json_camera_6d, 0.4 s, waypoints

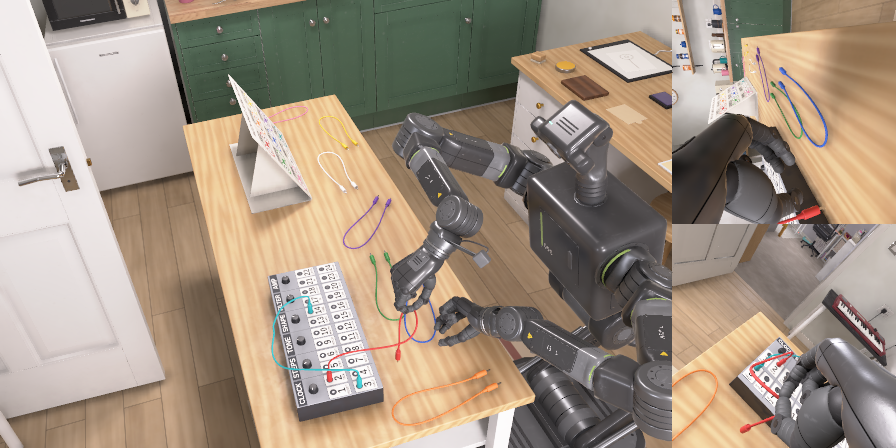R 157 179 1347, -1 80 60, -88 28 -38, 0, tips 17 40 107, 19 51 108, 7 45 63, -11 43 56, -22 42 51. L 238 246 1448, -69 56 47, -3 63 -78, 24, tips 15 -28 124, 23 -67 125, 6 -66 125, -10 -40 66, -22 -39 60. Base. Camera 1213, -6 -77 -63
{"right": {"position": [0.157, 0.179, 1.347], "rotation": [0.473, 0.532, -0.703, -0.881, 0.280, -0.381], "gripper": 0.000, "thumb": [0.017, 0.040, 0.107], "index": [0.019, 0.051, 0.108], "middle": [0.007, 0.045, 0.063], "ring": [-0.011, 0.043, 0.056], "little": [-0.022, 0.042, 0.051]}, "left": {"position": [0.238, 0.246, 1.448], "rotation": [0.725, 0.549, 0.416, -0.026, 0.625, -0.780], "gripper": 0.024, "thumb": [0.015, -0.028, 0.124], "index": [0.023, -0.067, 0.125], "middle": [0.006, -0.066, 0.125], "ring": [-0.010, -0.040, 0.066], "little": [-0.022, -0.039, 0.060]}, "base": [0.000, 0.000, 0.000]}

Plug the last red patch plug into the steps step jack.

{"right": {"position": [0.142, 0.192, 1.352], "rotation": [0.473, 0.531, -0.703, -0.879, 0.343, -0.332], "gripper": 0.000, "thumb": [0.021, 0.061, 0.092], "index": [0.024, 0.031, 0.092], "middle": [0.007, 0.045, 0.063], "ring": [-0.011, 0.043, 0.056], "little": [-0.022, 0.042, 0.051]}, "left": {"position": [0.199, 0.254, 1.443], "rotation": [0.726, 0.548, 0.416, -0.025, 0.625, -0.780], "gripper": 0.024, "thumb": [0.015, -0.028, 0.124], "index": [0.023, -0.067, 0.125], "middle": [0.007, -0.067, 0.125], "ring": [-0.010, -0.040, 0.066], "little": [-0.021, -0.039, 0.060]}, "base": [0.000, 0.000, 0.000]}
